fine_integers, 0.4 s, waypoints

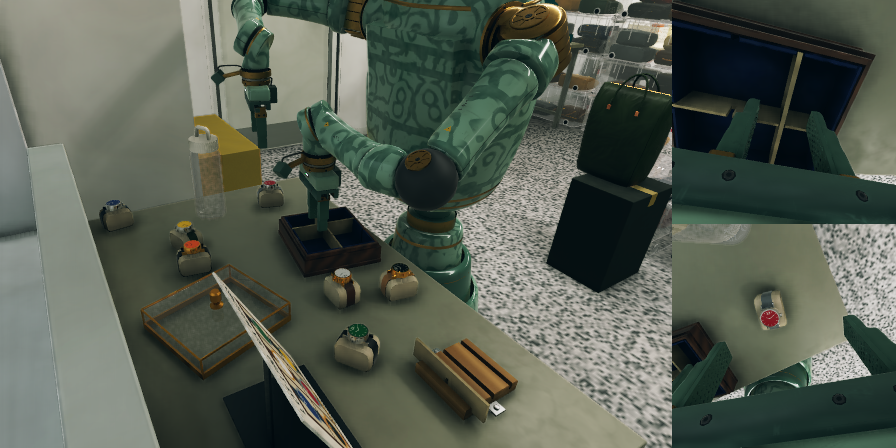R 367 -242 176, -1 0 -100, -28 -96 1, 110. L 346 8 60, 0 -1 -100, -17 -99 1, 47. Base. Camera 782 761 539, -47 -73 -49, -85 52 3
36702,-24213,17594,31053,-4423,-98,11000,34604,780,6016,31228,-2670,-34,4707,0,0,0

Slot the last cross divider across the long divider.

36693,-24196,17597,31051,-4422,-93,11000,34929,6368,11927,30843,-5818,-17,4707,-7,-19,-3
